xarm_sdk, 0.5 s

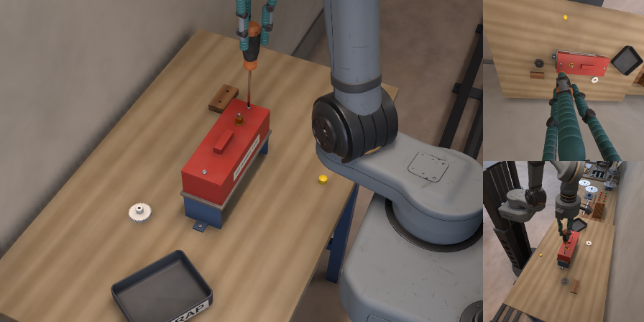R 465 -207 314, 1 0 -100, -75 66 0, 31. Base. Camera 70 694 1059, 28 -61 -74, -91 -42 0
arm.set_servo_cartesian([465.2, -206.7, 314.3, -179.8, 0.3, -131.4])
arm.set_gripper_position(206)
base.move(0.0, 0.0, 0.0)

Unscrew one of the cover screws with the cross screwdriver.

arm.set_servo_cartesian([468.4, -209.0, 311.3, -180.0, -0.2, -63.4])
arm.set_gripper_position(131)
